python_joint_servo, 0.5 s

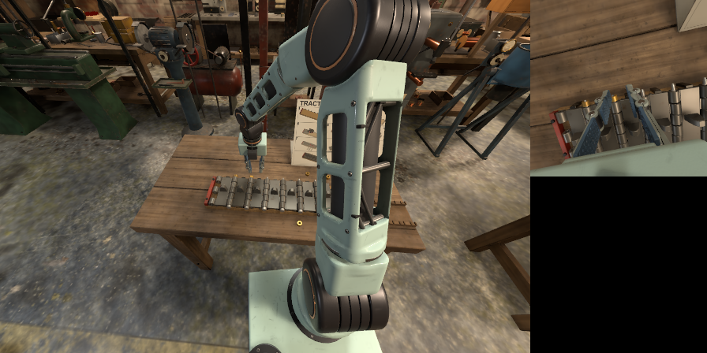R joints 2 28 23 111 -24 38 42, 507 133 86, 16 -2 -99, -9 -100 0, 34. Torso joints 359. Base. Camera -4 130 641, 64 -5 -77, -8 -100 0
arm.servo_j([0.027, 0.484, 0.410, 1.931, -0.424, 0.656, 0.740])
arm.gripper.move(0.034)
torso.move(0.359)
base.move(0.000, 0.000, 0.000)

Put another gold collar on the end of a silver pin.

arm.servo_j([0.432, 0.374, 0.561, 2.152, -0.388, 0.371, 0.172])
